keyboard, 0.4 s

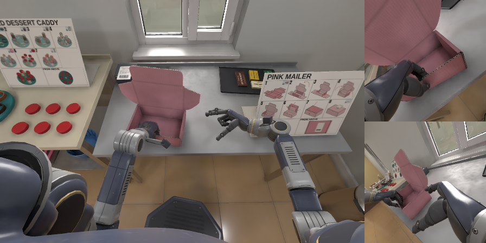R 130 545 340, -89 39 -23, -29 -12 95, 96, tips 15 -12 123, 23 104 125, 6 106 126, -10 41 66, -21 39 59. L -125 615 315, 0 100 4, -14 4 -99, 0, tips 15 -42 123, 26 -54 125, 6 -54 124, -10 -43 56, -22 -42 51. Base. Head 10 57. Camera 1429, 0 83 55, 100 0 0

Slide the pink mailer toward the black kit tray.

R> d26 r9 s2 i5 q7 l4 x1 L> d1 r2 w8 q2 index 0 -2 -1
